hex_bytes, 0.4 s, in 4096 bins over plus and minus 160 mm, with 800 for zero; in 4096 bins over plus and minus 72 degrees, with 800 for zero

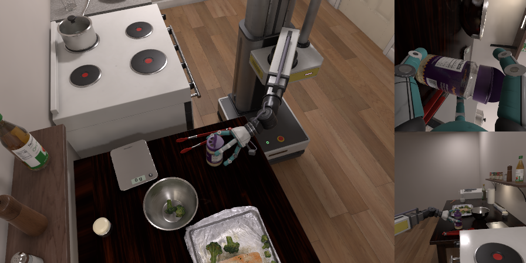R 56 1015 607, -84 36 -41, -50 -81 31, 135, tips 0 -76 147, 65 38 148, -65 38 148. Camera 1868, -3 82 57, 100 3 0

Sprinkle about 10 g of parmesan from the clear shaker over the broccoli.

7FF8028078008008003E18008858027687AC8058987AB804
